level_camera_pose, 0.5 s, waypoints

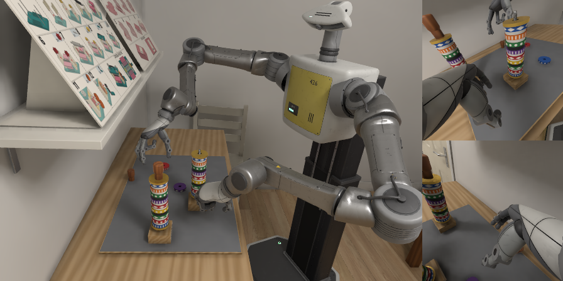R -178 533 937, 17 95 -27, -90 4 -44, 79, tips 11 4 134, 25 100 136, 6 97 135, -11 44 71. L 38 604 752, 12 94 32, 97 -4 -24, 38, tips 13 -13 128, 16 -89 130, 7 -47 80, -11 -44 71. Base. Camera 1569, 2 44 90, 100 -5 0
R456633484517595473410504456079t500500500i500500500m500500500r500500500 L509651438512594532597496476038t500500500i500500500m500500500r500500500 B500500500

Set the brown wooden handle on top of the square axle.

R434649500504597476401501487047t503518500i500484500m500485500 L509651438512594532597496476039t500501501
